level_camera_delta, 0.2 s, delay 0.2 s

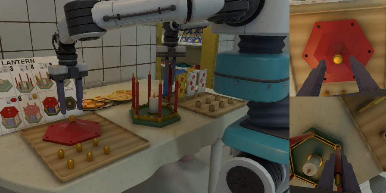R 120 238 1058, 1 100 0, 100 -1 1, 13. L -271 289 815, 0 100 0, 70 0 72, 56. Base. Camera 391, 0 28 96, 100 -1 0

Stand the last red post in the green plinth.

R500509500500500500487 L500500500 B500500500
